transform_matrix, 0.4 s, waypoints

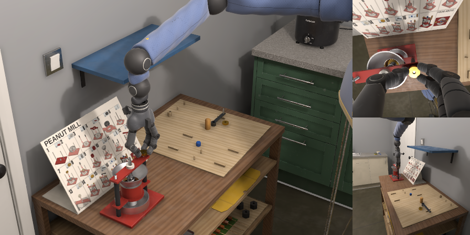R 863 -144 1010, 1 0 -100, -71 -71 -1, 18, tips 0 -16 176, 15 24 178, -15 25 178. Base. Camera 715 1521 2129, 1 -86 -51, -100 0 -1
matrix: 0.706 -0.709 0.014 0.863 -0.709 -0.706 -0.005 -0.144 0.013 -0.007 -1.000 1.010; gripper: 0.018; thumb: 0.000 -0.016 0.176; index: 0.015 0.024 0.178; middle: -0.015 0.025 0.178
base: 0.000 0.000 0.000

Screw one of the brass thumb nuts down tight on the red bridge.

matrix: -0.011 -1.000 0.007 0.865 -1.000 0.011 -0.010 -0.148 0.009 -0.007 -1.000 1.010; gripper: 0.004; thumb: 0.000 -0.004 0.171; index: 0.015 0.016 0.176; middle: -0.015 0.015 0.175
